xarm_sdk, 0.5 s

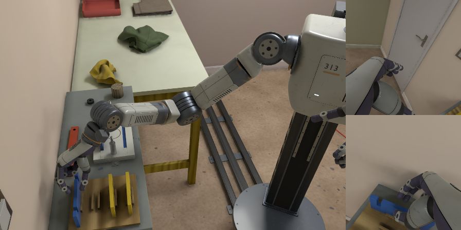R 607 -628 90, 39 20 -90, 59 -80 8, 22, tips 15 28 124, 24 66 126, 7 65 125, -10 40 66, -21 39 60. L 434 -48 358, 36 -75 -56, -91 -42 -3, 96, tips 15 12 123, 21 -106 124, 4 -106 125, -13 -107 122, -28 -104 102. Base. Camera 999 -171 811, -71 -29 -64, -38 92 1
right.set_servo_cartesian([607.4, -628.2, 90.1, 175.2, -25.8, 38.5])
right.set_gripper_position(195)
right.move_thumb(15.3, 28.4, 124.2)
right.move_index(23.6, 65.6, 125.8)
right.move_middle(6.5, 65.1, 125.2)
right.move_ring(-10.0, 40.1, 66.3)
right.move_little(-21.5, 39.1, 60.1)
left.set_servo_cartesian([433.7, -47.5, 357.8, -177.5, -55.7, -67.6])
left.set_gripper_position(850)
left.move_thumb(15.0, 12.0, 123.1)
left.move_index(21.1, -105.6, 124.2)
left.move_middle(4.0, -106.2, 125.3)
left.move_ring(-12.6, -106.9, 121.5)
left.move_little(-28.2, -104.4, 102.2)
base.move(0.0, 0.0, 0.0)

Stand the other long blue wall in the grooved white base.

right.set_servo_cartesian([608.3, -627.9, 60.3, 174.7, -25.7, 38.7])
right.set_gripper_position(192)
right.move_thumb(15.2, 28.5, 124.2)
right.move_index(23.6, 65.5, 125.8)
right.move_middle(6.6, 65.3, 125.2)
right.move_little(-21.1, 38.3, 59.6)
left.set_servo_cartesian([433.6, -47.5, 357.9, -177.4, -55.8, -67.5])
base.move(0.1, 0.1, 0.0)
